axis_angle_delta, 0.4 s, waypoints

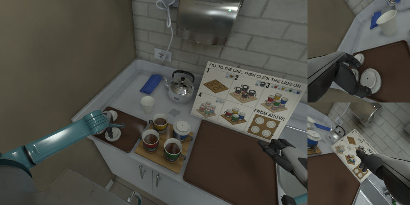R 408 -228 203, 25 5 -97, 95 20 26, 0, tips 65 95 80, 23 80 105, 4 84 111. L 369 392 62, 0 0 -100, -77 -64 0, 71, tips 15 -4 124, 24 -90 125, 6 -90 125. Base. Head 25 47. Camera 91 34 676, 62 29 -73, 42 -91 0

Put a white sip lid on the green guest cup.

right position: 0.0 0.0 0.0; thumb: 0.0 0.0 0.0; index: 0.0 0.0 0.0; middle: 0.0 0.0 0.0
left position: -0.1 0.0 -0.2; rotation: -0.02 -0.16 0.99 0.4; gripper: 7.2; thumb: 0.0 0.0 0.0; index: 0.0 0.0 0.0; middle: 0.0 0.0 0.0
base: 0.0 0.0 0.0
